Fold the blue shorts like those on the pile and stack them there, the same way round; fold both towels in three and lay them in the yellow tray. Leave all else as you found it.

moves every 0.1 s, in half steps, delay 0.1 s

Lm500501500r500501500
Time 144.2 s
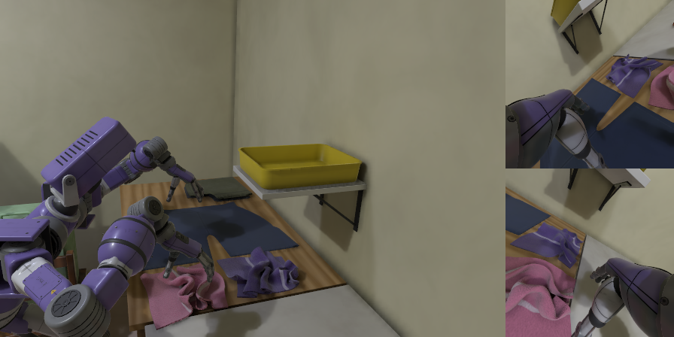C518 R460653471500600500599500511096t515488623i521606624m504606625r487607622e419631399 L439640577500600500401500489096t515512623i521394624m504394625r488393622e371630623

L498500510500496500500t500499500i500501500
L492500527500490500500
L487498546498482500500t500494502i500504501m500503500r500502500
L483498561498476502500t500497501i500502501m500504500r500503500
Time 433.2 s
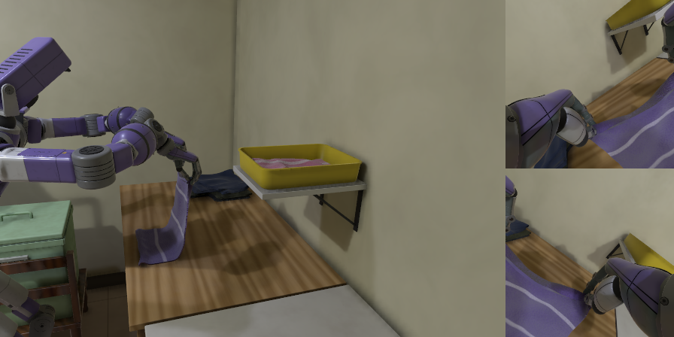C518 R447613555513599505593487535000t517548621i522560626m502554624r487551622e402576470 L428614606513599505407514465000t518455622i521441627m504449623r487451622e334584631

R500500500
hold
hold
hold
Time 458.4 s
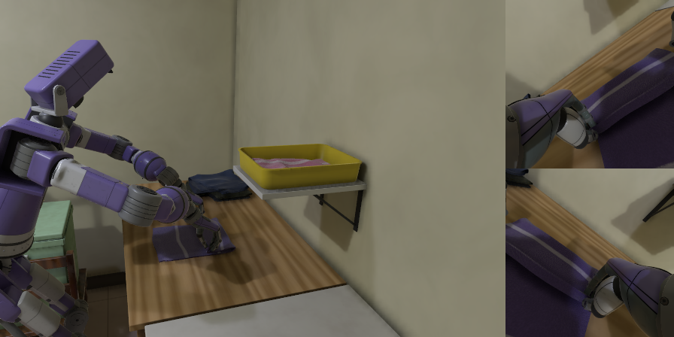C518 R464678557500600500594500535007t516537624i521560625m504559625r487560622e428605478 L443678612500600500407500465007t516464624i521441625m504441625r487442622e356610641

Rt500501500m499500500 Lt500499500
Rt501500500i500503500m500502500r500503500 Lt501501500i500497501m500498501r500497500
Lm500497500
Ri500503500
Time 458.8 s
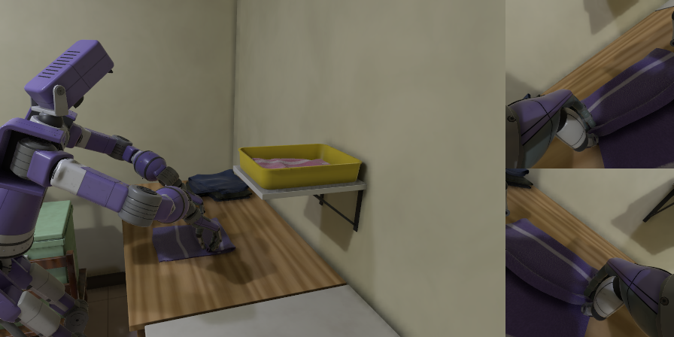C518 R464678557500600500593500536013t515532625i521560625m504561625r487561622e427605477 L443678612500600500406500465013t515467625i521440625m504440625r487439622e356610641

Li500499500
Rt500497500i500504500m500503500r500503500 Lt500503500i500496500m500497500r500496500
L500498500
R500496500t500496500i500505500m500505500r500505500 L500496500t500504500i500496500m500496500r500496500
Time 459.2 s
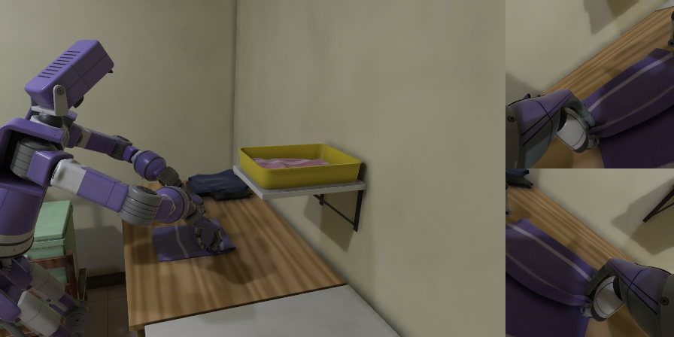C518 R464678557500600500593500536019t515530625i521564625m504564625r487565622e428605477 L443678612500600500406500465020t515471625i521436626m504436625r487435622e357610641

R500492500t500496500 L500492500t500503500i500497500m500496500r500497500
R500488500t500496500i500504500m500504500r500504500 L500490500t500504500i500497500m500496500r500496500
R500486498 L500484500i500497500
R497476496t500497500i500503500m500503500r500503500 L496476499t500504500i500497500m500497500r500497500
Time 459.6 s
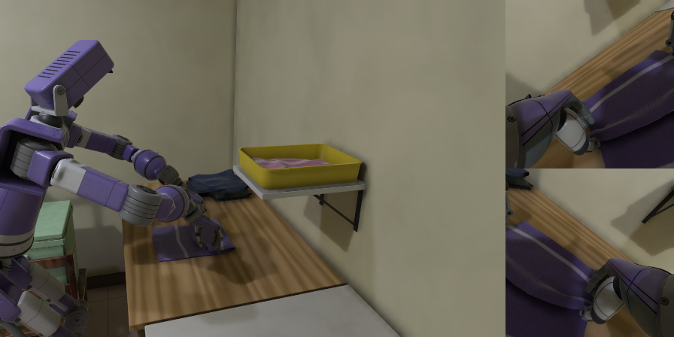C518 R464676557500600500593500536029t515525625i521569625m504569625r487569622e428604477 L443676612500600500406500465028t515475625i521432626m504431625r487431622e356609641

R489464496498502500500 L490464498i500497500r500498500
R477460493t500497500i500503500m500503500r500503500 L476460491502498500500t500503500i500497500m500497500r500497500
R459468486 L459466486
R448480479t500497500i500502500m500503500r500502500e498490472 L448480479500500500500t500502500i500498500m500498500r500497500
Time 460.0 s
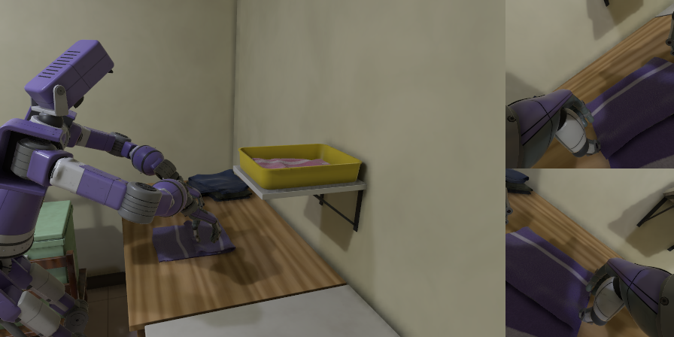C518 R460669556500600499594500535034t515522625i521572625m504572625r487572622e428602475 L439669611500600500407501464035t515478625i521428626m504428625r487428622e355607643

R444486478e496492472 L444486480
R442490480t500498500i500502500r500502500e496494476 L444492478t500502500i500498500m500498500
R440496479 L444496478
R442500476 L442502478e474498512
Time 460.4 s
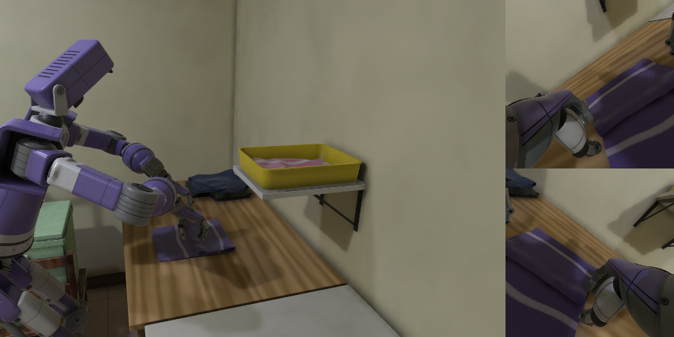C518 R449667551500600500594500535039t515520625i521574625m504574625r487575622e427600469 L428667607501600500407501464039t515480625i521426626m504426625r487425622e348606646

R442504478 L444502478
R442508478 L444508478
R444512480 L446512480
R449516481 L451516481
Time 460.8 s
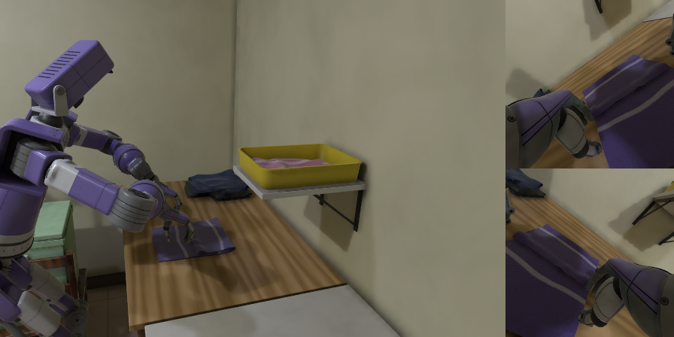C518 R436667547500600499594500535040t515519625i521575625m504574625r487575622e426602465 L416668602501600500407501464040t515481625i521425626m504425625r487425622e343606648

R455518483e493512491 L457518482
R465516485e495508493 L465516485
R474512490e495506497 L476512489
R483508494 L485508494
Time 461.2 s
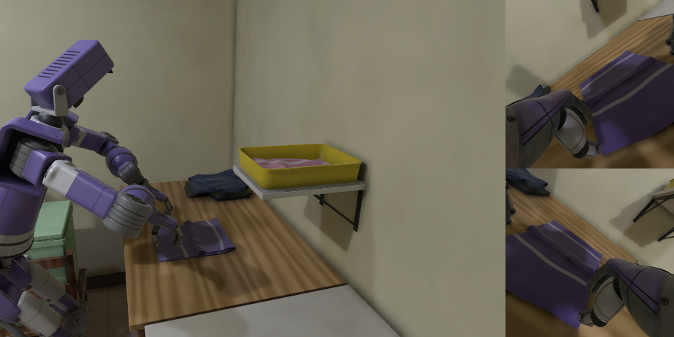C518 R428671544500600499594500535040t515519625i521575625m504574625r487575622e424605463 L408671599501600500407501464040t515481625i521425626m504425625r487425622e338608649

hold
hold
hold
R500506500 L500506500
R500514498 L500512500
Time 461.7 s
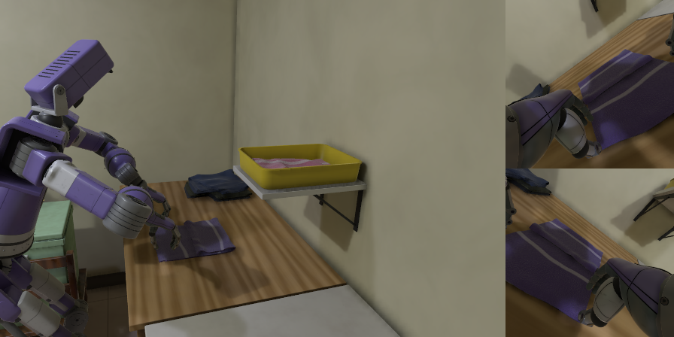C518 R426671543500600499594500535040t515519625i521575625m504574625r487575622e423606463 L406671598500600500407500464040t515481625i521425626m504425625r487425622e337609649

R498522498502498500500 L500520500500502500500
R497526496 L500526498498504500500
R497530496 L499528496498504500500
R497528496 L500528498500504500500
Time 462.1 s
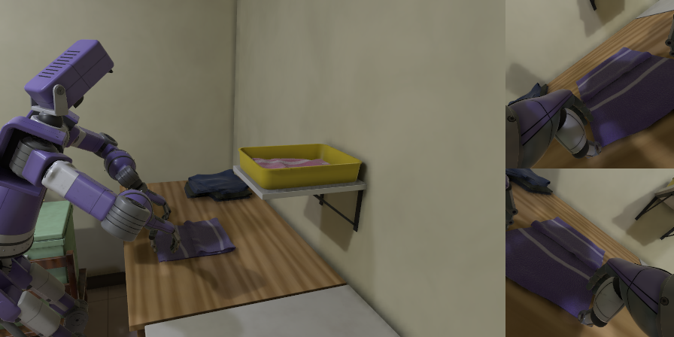C518 R426675543500600500593500536040t515519625i521575625m504574625r487575622e422608463 L406675598500600500406500465040t515481625i521425626m504425625r487425622e337610648

R498522498 L500520498
R498514500 L500514500500502500500
hold
hold
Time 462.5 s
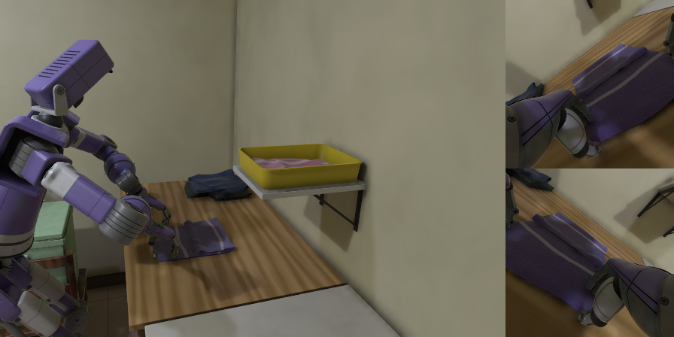C518 R426680542500600500593500536040t515519625i521575625m504574625r487575622e421611463 L406680598500600500406500467040t515481625i521425626m504425625r487425622e337612647

hold
R500500500 L500502500
R500504500
R500506500 L500504500
R500506500
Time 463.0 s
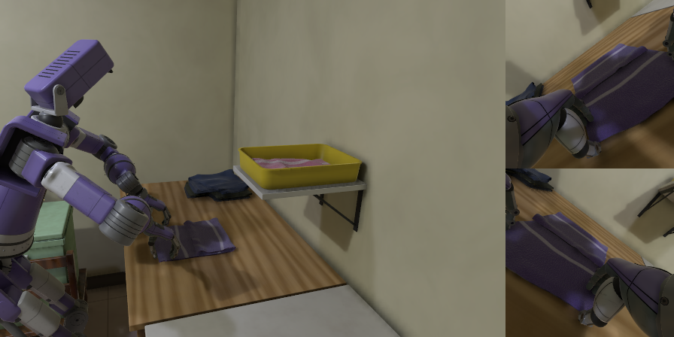C518 R425681542500600500593500536040t515519625i521575625m504574625r487575622e421611463 L406680598500600500405500467040t515481625i521425626m504425625r487425622e336612647

R500506500 L500502500
R500506500 L500502500
R500506500 L500504500
hold
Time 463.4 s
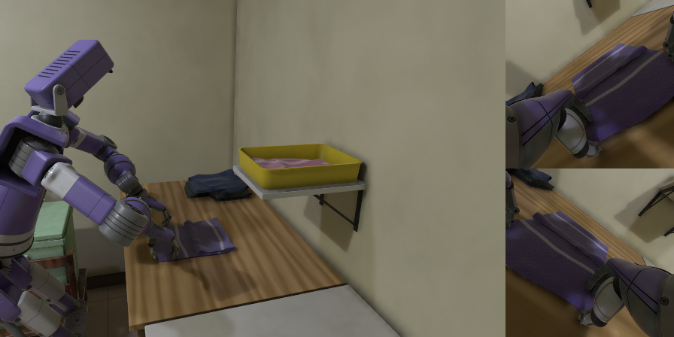C518 R425681543500600500593500536040t515519625i521575625m504574625r487575622e421611463 L406681598500600500405500467040t515481625i521425626m504425625r487425622e336612647

R500506498m500501500 L500502500
L500502500
hold
L500502500
Ri501500501
Rm500502501
Li499500499m501500500
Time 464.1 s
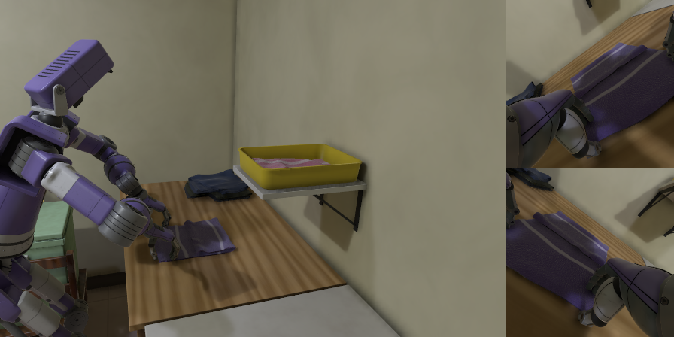C518 R426682542501600500593499536040t515519625i521575625m504574625r487575622e421612463 L406681598500600500405500467041t515481625i521425626m504425625r487425622e336613647

R500504500t500503500i500498500m500500501r500495500 Lt500497500i500502500m500501500r500504500
R502504500t501512498i500493499m500497500r500494500 L502504500t501490498i500506499m500503499r500506500
Rt500504500i500495500m500496500r500496500 L504504501t500496500i500504500m500505500r500504500
R502506500t501513497i500491498m500496499r500496500 Lt501494499m500502500r500503500
R502504502t503526491i499483495m500491497r500496500 L502502502t502480494i500511498m500506499r500502500
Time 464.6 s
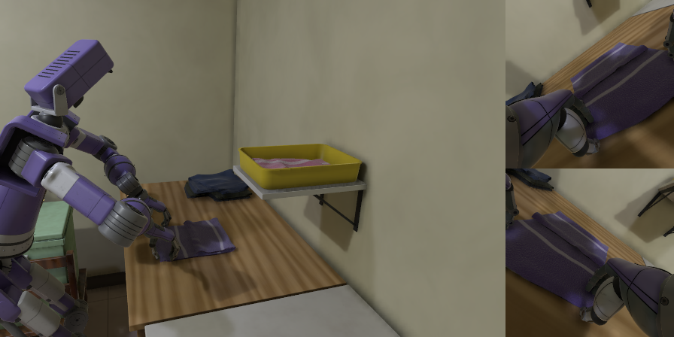C518 R426682543501600500593499536029t515527624i521571625m504572625r487570622e421612463 L407681598500600500405500467031t515474624i521429625m504428625r487430622e337613647

R502504502t505540481i499474491m500487496r500495500 Lt504463485i499521494m500510497r500503500
R502504502t504532483m500488497r500496500 L502504502t504462481i499524492m501513496r500503500
R504502499t503523487i500482493m500492498r500496500 L504502501t503475487i499518493m501511497r500505500
R504502499t503524487i499480493m500494499r500495500 L504502501t503476487i500519493m500508498r500505500
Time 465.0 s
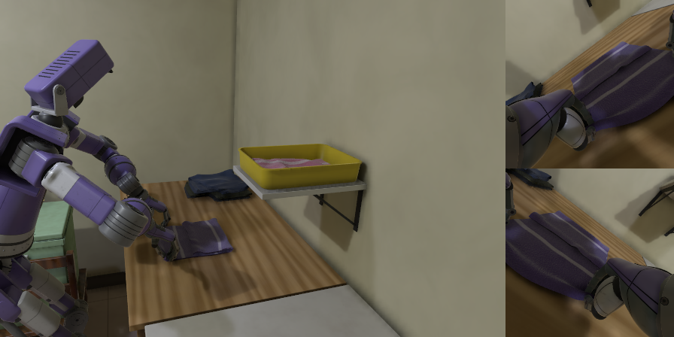C518 R426682543500600500593500536000t517545619i521560623m504560621r487565622e421612463 L407682598500600500405500467002t517454618i520439623m504437623r487433622e337613647

R504504501t503525486m500494499r500495500 L504504501t503476486i500520492m500508498r500505500
Rt503526485i499478492m500494499r500495500 L504504501t504475485i500522491m500509497r500504500
R504506501t504527484i501477491m501493498r500496499 L504504501t503474484i499523491r500504500
R504506501t503528483i498476490m501493497r500497499 L504504501m500509497
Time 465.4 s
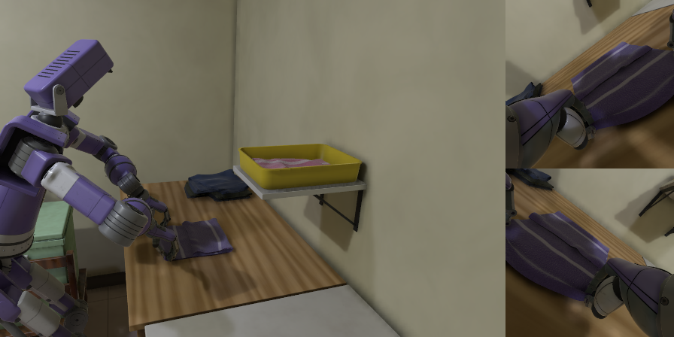C518 R427682543501600500593499536000t517546619i521560624m504557622r487559622e421611463 L408682598500600500405500468000t517453619i521438624m504440623r487439622e337613647

R504504501t503528483m501492497r500497500 L504504501t503473484i499524491
Ri497476489 L505504503i500524490m501509496r500501500
R504506501t504529483m501491497r500498500 Lt505472483i501525490m501510496r500502500
R504506501t504529482r500498500 L503504504t506471483
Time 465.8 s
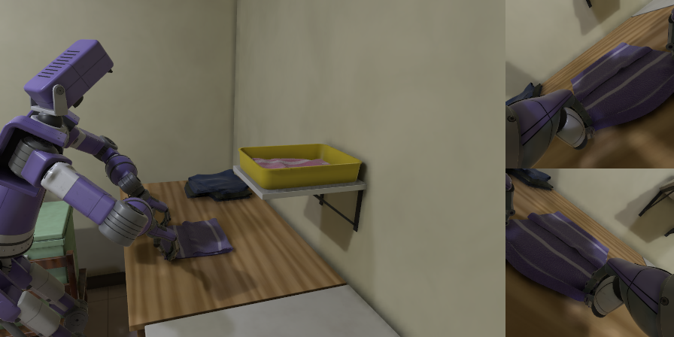C518 R428682543500600500593500536000t517547620i524558624m504556623r487556622e421611463 L409682598500600500405500468000t515454619i517438624m504441623r487442622e338613646

Ri496475489m500490496r500498500
Rt504530481 Lt504470482i499526489m500510496r500501500
Lm500511495r500502500
R502506498t505531481i498474488m501490496r500499500 Li499527488
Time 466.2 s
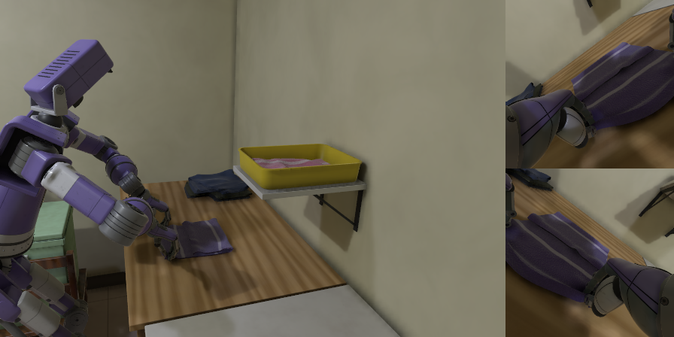C518 R428682544500600501593499536000t516547620i522558625m503555623r487553622e421611464 L409682598501600500405500468000t517453620i521438625m504442624r487443622e338613647

Ri498474487 Lt505470481i502528488m501511495
Rt506532480r500498500 Li502528488
R502500498i498473487m502489495 L500500502
R504490497 L502490502500500502500t505469481
R506476499 L505476503m500511495r500501500
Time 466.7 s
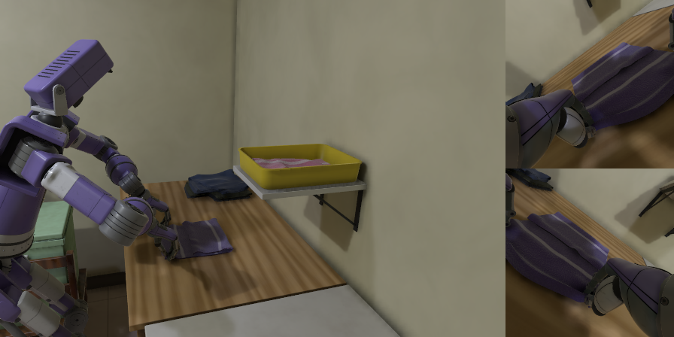C518 R428681544500600500593500536000t516547621i522558626m503555624r487552622e421611464 L409681599500600500405500468000t517454620i520438625m505442624r487445622e338613647

R509460503498500502500t505533479i497472486 L509460505500500502500t504469480
R513452506r500499500 L513454506t504469480i499529487m500512494
R522450509 L521452507500498502500
R526454510498500502500m501488494e515468506 L526454510499498504500
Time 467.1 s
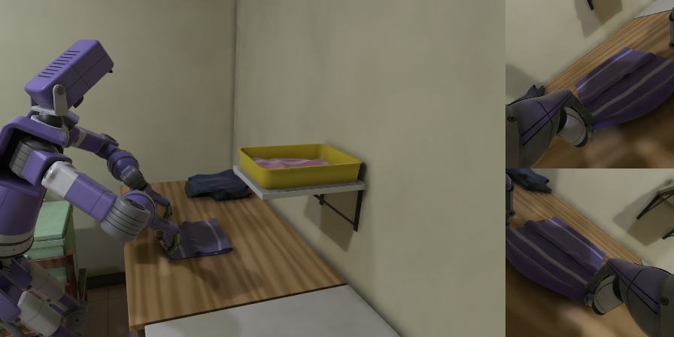C518 R430674544499600500593501536000t516547621i522558626m504556624r487551622e423608463 L411674599499600500405499468000t517453621i521438626m504442625r487446622e339610648

R532454513499500504500e517464508 L532452511499500506500t504468480
R537458515497500507500 L535456515499500506500
R539460516497500507500 L539462514499500506500
R545466517497500507500 L543466516497498507500m501512494r500501500e528476500
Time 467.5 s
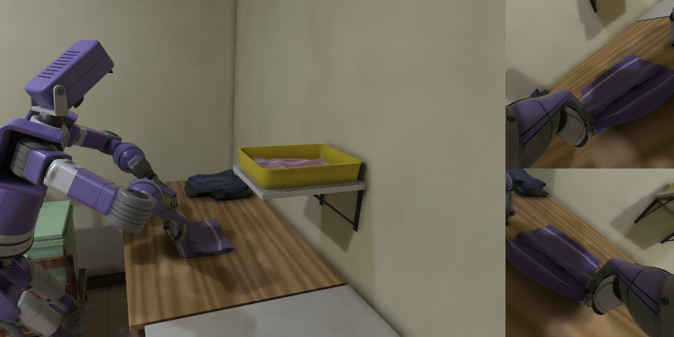C518 R436665547497600498593504536000t517547621i523558626m505556624r487550622e426601464 L417665602496600499406496467000t517453621i520437626m504443625r487446622e343606648

R549474517497500507500 L545474517497498507500i499530487
R551480519497500509500 L548480521497498509500
R552484521497500509500 L550484521497500509500t504468479
R554488520497500509500 L552490521497500509500m500513494
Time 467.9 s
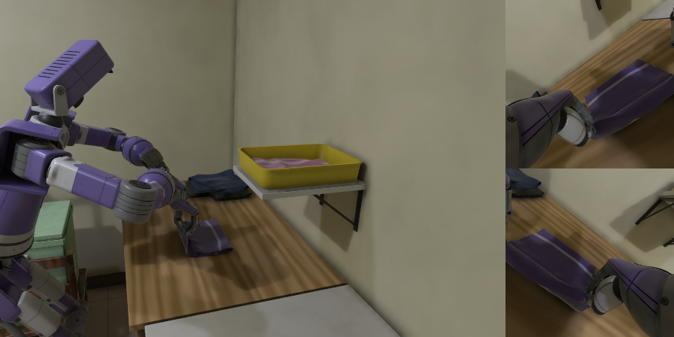C518 R445659550491600496593510536000t517547621i523558626m505556624r487550622e428597468 L426659605490600497407490466000t518454621i522438626m505442625r487447622e349602647

R554496522497500509500e511486531 L552498521497498509500t503467479
R554506520497500507500 L550506521497498509500
R554514520497500507500 L550512521497500507500i497530486r500501500
R551520519497500509500 L549520519497500507500e537498478
